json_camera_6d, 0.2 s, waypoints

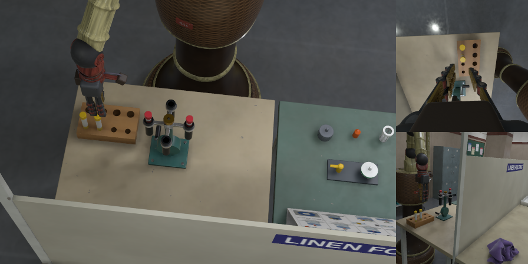R -286 -80 1907, -3 43 90, 10 -89 44, 37. Camera 1908, 4 -43 -90
{"arm": {"position": [-0.286, -0.080, 1.907], "rotation": [-0.995, -0.101, 0.019, 0.099, -0.895, 0.435], "gripper": 0.037}}

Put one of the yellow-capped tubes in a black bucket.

{"arm": {"position": [-0.300, -0.069, 1.940], "rotation": [-0.994, -0.105, 0.011, 0.099, -0.893, 0.438], "gripper": 0.037}}
